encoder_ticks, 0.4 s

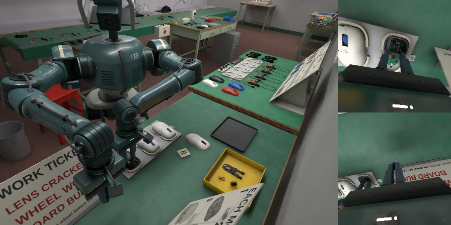R joints 102 23 -103 56 104 -91 8, 599 -194 105, -2 -1 -100, 41 -91 0, 6. L joints 101 -1 -104 80 -77 78 -78, 434 -80 38, 0 0 -100, 40 -91 0, 29. Torso joints 257. Base. Camera 931 -212 601, -71 41 -57, 46 89 7
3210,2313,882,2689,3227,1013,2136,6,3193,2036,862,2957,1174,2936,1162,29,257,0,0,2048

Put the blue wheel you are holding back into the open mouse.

3210,2313,882,2689,3227,1013,2136,6,3193,2040,862,2964,1173,2936,1164,18,256,0,0,2048
